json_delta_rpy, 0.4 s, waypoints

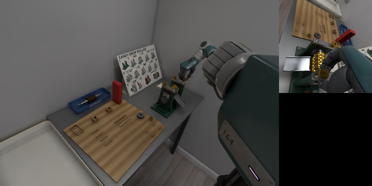R -113 -635 215, 1 0 -100, 96 27 1, 18, tips 15 29 124, 23 63 125, 6 62 124, -11 42 56, -22 42 51. Base. Camera 351 146 703, -18 -78 -60, -98 14 11

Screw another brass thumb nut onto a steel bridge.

{"arm": {"position": {"x": -0.8, "y": -0.1, "z": -6.8}, "rotation": {"roll": 0.3, "pitch": 0.4, "yaw": 0.4}, "grip": 0.03, "thumb": {"thumb_x": 1.1, "thumb_y": 11.7, "thumb_z": -3.2}, "index": {"index_x": -1.0, "index_y": -5.6, "index_z": -1.7}, "middle": {"middle_x": -0.2, "middle_y": -5.5, "middle_z": -2.4}, "ring": {"ring_x": 0.0, "ring_y": -0.1, "ring_z": 0.1}, "little": {"little_x": 0.8, "little_y": -0.9, "little_z": 0.8}}, "base": {"forward": -0.1, "left": 0.1, "turn_left": 0.0}}
